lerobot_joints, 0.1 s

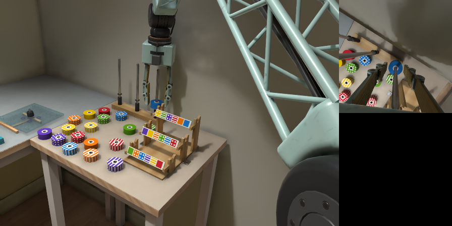R joints 42 57 74 0 49 23, 735 -645 106, 0 0 -100, -91 -42 0, 64. Torso joints 182. Base. Camera 100 252 596, 48 -76 -44, -83 -56 7
{"j1.pos": 42.4, "j2.pos": 57.5, "j3.pos": 73.9, "j4.pos": 0.1, "j5.pos": 48.5, "j6.pos": 22.7, "grip.pos": 37, "t1.pos": 182.2, "forward.pos": 0.0, "left.pos": 0.0, "turn_left.pos": 0.0}

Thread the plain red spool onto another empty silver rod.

{"j1.pos": 41.8, "j2.pos": 55.8, "j3.pos": 78.2, "j4.pos": 0.1, "j5.pos": 45.9, "j6.pos": 23.3, "grip.pos": 37, "t1.pos": 182.2, "forward.pos": 0.0, "left.pos": -0.1, "turn_left.pos": 0.0}
